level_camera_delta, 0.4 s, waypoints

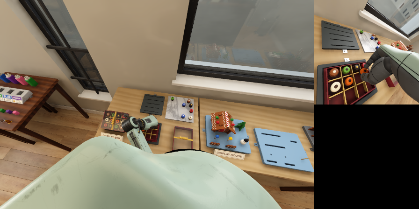R -52 831 367, 1 100 1, 82 -1 58, 9, tips 20 35 149, 21 74 151, 8 53 80, -13 50 72. Base. Head 44 56. Camera 915, 0 83 56, 100 0 0

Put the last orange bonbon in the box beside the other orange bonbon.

R491514490499500501491t501507499i501494499m500500500r500500501 B500500500 E499500
